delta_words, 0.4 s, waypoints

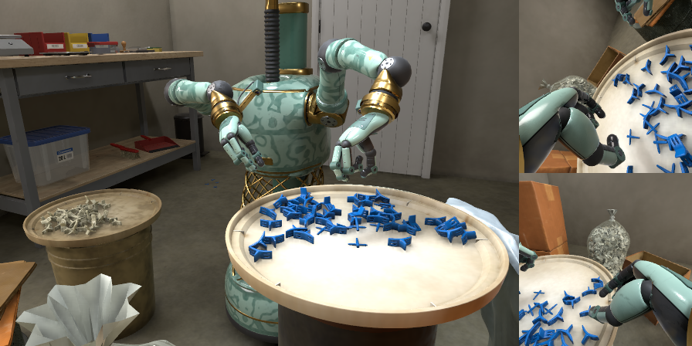R -11 212 712, 62 72 -32, -43 -3 -90, 9, tips 12 24 105, 13 55 106, 5 36 62. L 159 222 631, 7 98 -17, 83 3 56, 18, tips 14 -18 90, 14 -61 92, 5 -37 62. Camera 930, -1 31 95, 100 2 0

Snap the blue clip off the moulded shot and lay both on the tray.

R up 3 away 4 tipaway 0 open 1t500501499i500500500m500500500 L right 1 up 3 away 4 tipaway 0 open 1t500500501i500500500m500500500
